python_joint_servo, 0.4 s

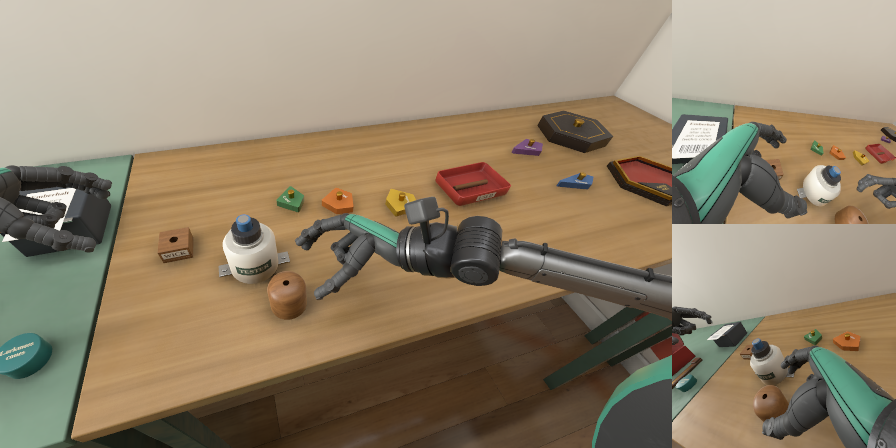R joints 11 72 -28 135 54 -23 74, 407 -88 907, -2 82 -57, 100 2 -1, 78, tips 15 0 125, 24 93 126, 6 93 125, -10 40 66, -21 39 60. L joints 89 86 -90 122 111 -22 39, 486 174 1002, 1 -83 -56, -100 -1 0, 85, tips 15 3 124, 24 -96 125, 6 -97 125, -10 -40 66, -22 -39 59. Torso joints 232. Base. Head -17 39. Camera 141 -25 1283, 65 -23 -73, -29 -96 4
right.servo_j([0.185, 1.259, -0.496, 2.352, 0.942, -0.408, 1.285])
right.gripper.move(0.078)
right.move_thumb(0.015, 0.000, 0.125)
right.move_index(0.024, 0.093, 0.126)
right.move_middle(0.006, 0.093, 0.125)
right.move_ring(-0.010, 0.040, 0.066)
right.move_little(-0.021, 0.039, 0.060)
left.servo_j([1.562, 1.498, -1.573, 2.124, 1.939, -0.387, 0.673])
left.gripper.move(0.085)
left.move_thumb(0.015, 0.003, 0.124)
left.move_index(0.024, -0.096, 0.125)
left.move_middle(0.006, -0.097, 0.125)
left.move_ring(-0.010, -0.040, 0.066)
left.move_little(-0.022, -0.039, 0.059)
torso.move(0.232)
base.move(0.000, 0.000, 0.000)
head.move(-0.298, 0.681)

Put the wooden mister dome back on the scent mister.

right.servo_j([0.178, 1.022, -0.579, 2.294, 0.736, -0.493, 1.276])
right.move_index(0.024, 0.094, 0.126)
right.move_ring(-0.010, 0.040, 0.065)
right.move_little(-0.021, 0.039, 0.059)
left.servo_j([1.562, 1.498, -1.573, 2.124, 1.940, -0.388, 0.672])
left.move_index(0.024, -0.097, 0.125)
left.move_ring(-0.010, -0.041, 0.066)
left.move_little(-0.021, -0.039, 0.060)
